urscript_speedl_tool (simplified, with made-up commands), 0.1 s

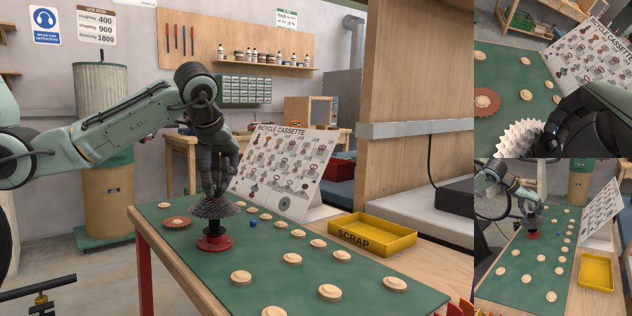R -54 196 695, -1 100 0, 34 0 94, 31, tips 19 33 148, 31 83 150, 8 82 149, -13 49 71. Base. Camera 340, 0 18 98, 100 0 0

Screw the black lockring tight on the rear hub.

speedl(in_tool([0.006, 0.001, 0.001, -0.02, -0.01, 1.51]), a=5)
rq_move(221)
set_thumb([0.000, 0.000, 0.000])
set_index([0.000, 0.000, 0.000])
set_middle([0.000, 0.000, 0.000])
set_ring([0.000, 0.006, -0.019])
set_base([0.000, 0.000, 0.00])
